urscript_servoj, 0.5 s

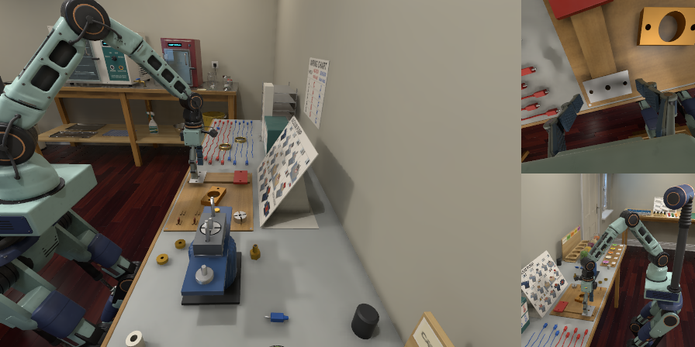R joints -32 35 7 102 -5 44 42, 424 305 51, -1 0 -100, -1 -100 0, 114. Torso joints 336. Base. Camera 631 -600 514, 6 88 -47, 100 -5 3
servoj([-0.5643, 0.6106, 0.1209, 1.7729, -0.0950, 0.7679, 0.7400])
rq_move(44)
set_torso([0.336])
set_base([0.000, 0.000, 0.0000])

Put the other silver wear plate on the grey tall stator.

servoj([-0.5680, 0.6383, 0.1181, 1.7816, -0.0990, 0.7305, 0.7412])
